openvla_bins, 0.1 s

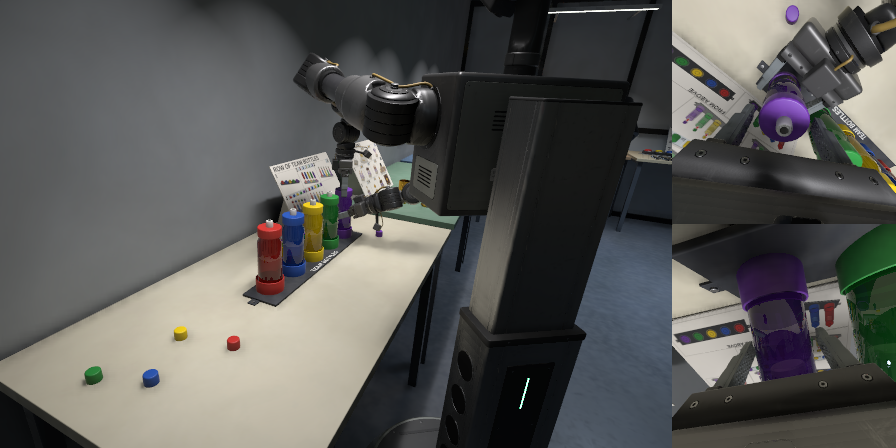R 20 -39 1400, -82 22 53, -45 30 -84, 84. L 27 -124 1366, -4 94 35, 5 35 -94, 79. Base. Camera 537, 4 -94 -34

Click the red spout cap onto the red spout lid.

138 126 122 128 128 128 196 128 116 124 128 128 128 184 128 128 128
